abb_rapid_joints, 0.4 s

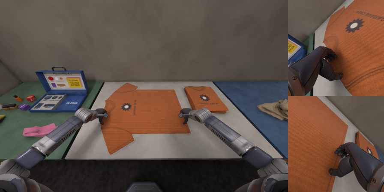R joints 67 58 -96 87 39 -49 32, 550 -303 818, 3 0 -100, 100 0 3, 57, tips 15 11 124, 21 83 126, 4 83 125, -12 84 122, -27 85 109. L joints 67 58 -95 86 40 -49 30, 550 310 816, 2 0 -100, -100 0 -2, 57, tips 15 -11 125, 21 -83 126, 4 -83 125, -12 -83 122, -28 -85 109. Torso joints 582. Base. Head 0 42. Camera 116 -1 1450, 74 0 -67, 0 -100 0
T_ROB_R: MoveAbsJ [66.9,58.3,-95.8,87.1,39.0,-49.0,31.7], vmax, fine, tool0;
T_ROB_R: g_MoveTo 56.9;
T_ROB_R: Set_thumb [15.2,11.2,124.4];
T_ROB_R: Set_index [21.0,83.2,125.6];
T_ROB_R: Set_middle [4.2,83.0,125.3];
T_ROB_R: Set_ring [-12.2,83.8,121.6];
T_ROB_R: Set_little [-27.4,84.9,109.4];
T_ROB_L: MoveAbsJ [67.3,58.2,-95.3,86.0,40.5,-49.0,29.9], vmax, fine, tool0;
T_ROB_L: g_MoveTo 57.3;
T_ROB_L: Set_thumb [14.8,-10.6,124.9];
T_ROB_L: Set_index [20.8,-82.8,125.6];
T_ROB_L: Set_middle [3.9,-83.0,125.1];
T_ROB_L: Set_ring [-12.3,-83.3,121.5];
T_ROB_L: Set_little [-27.5,-84.9,109.3];
Set_torso [582.0];
Set_base [0.0,0.0,0.0];
Set_head [0.0,42.0];

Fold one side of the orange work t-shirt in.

T_ROB_R: MoveAbsJ [66.8,58.1,-95.9,86.6,38.9,-48.6,31.5], vmax, fine, tool0;
T_ROB_R: Set_thumb [15.2,11.1,124.3];
T_ROB_R: Set_index [21.0,83.2,125.3];
T_ROB_R: Set_middle [4.2,82.8,125.3];
T_ROB_R: Set_ring [-12.3,84.3,121.6];
T_ROB_R: Set_little [-27.4,85.0,109.4];
T_ROB_L: MoveAbsJ [67.4,57.8,-95.5,85.8,40.1,-48.5,29.9], vmax, fine, tool0;
T_ROB_L: g_MoveTo 38.0;
T_ROB_L: Set_thumb [15.8,-24.3,123.3];
T_ROB_L: Set_index [20.8,-74.6,124.6];
T_ROB_L: Set_middle [3.9,-77.1,124.9];
T_ROB_L: Set_ring [-12.2,-74.5,121.6];
T_ROB_L: Set_little [-27.5,-76.6,109.4];
Set_base [-0.1,-0.1,0.0];
